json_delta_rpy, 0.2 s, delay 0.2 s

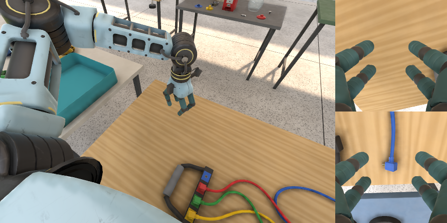R 464 -423 112, -1 1 -100, 100 -4 -1, 56, tips 19 -35 131, 19 37 131, -19 37 131, -19 -37 132. L 453 187 162, 0 0 -100, -36 -93 0, 41, tips 18 29 131, 19 -29 131, -19 -29 131, -19 28 131. Base. Camera 119 37 591, 53 31 -79, 51 -86 0

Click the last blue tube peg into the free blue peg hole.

{"right": {"position": {"x": -0.3, "y": -0.7, "z": -14.1}, "grip": 0.33, "thumb": {"thumb_x": 0.0, "thumb_y": 5.6, "thumb_z": -1.5}, "index": {"index_x": 0.0, "index_y": -6.0, "index_z": -1.9}, "middle": {"middle_x": 0.0, "middle_y": -6.0, "middle_z": -1.9}, "ring": {"ring_x": 0.0, "ring_y": 7.1, "ring_z": -2.0}}}
